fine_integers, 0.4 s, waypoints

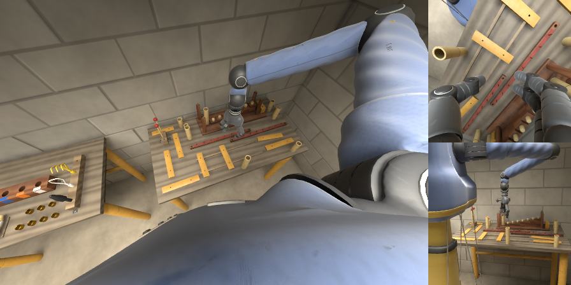R 580 -264 215, 1 0 -100, 83 56 1, 57, tips 0 -41 176, 15 39 178, -15 39 178. Base. Head -16 58. Camera 123 -27 923, 50 -14 -85, -28 -96 0
58009,-26383,21459,14683,27656,25,5746,0,-4068,17645,1517,3927,17795,-1517,3930,17840,0,0,0,-2794,10175

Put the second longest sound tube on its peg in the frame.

42529,-32458,20610,14703,27713,-16,5786,0,-4094,17648,1517,3948,17793,-1517,3951,17839,3,-3,-2,-2789,10175
